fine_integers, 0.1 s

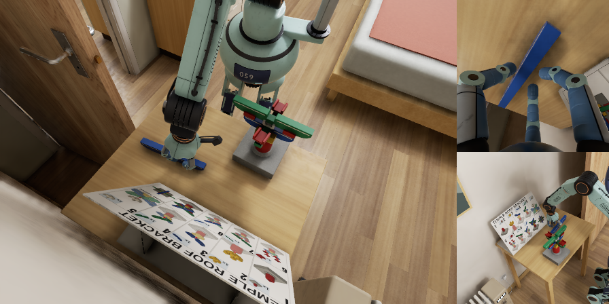R 503 -130 49, -4 -17 -98, 98 -17 -1, 33, tips 0 -36 146, 17 10 147, -16 10 147. Camera 822 60 709, -49 -8 -87, -24 97 5
50266,-12957,4902,23206,19478,-2117,3341,0,-3584,14641,1658,974,14682,-1638,973,14686

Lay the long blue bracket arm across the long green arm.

50161,-12959,3613,23192,19469,-2084,3349,0,-3602,14644,1684,989,14669,-1667,989,14672
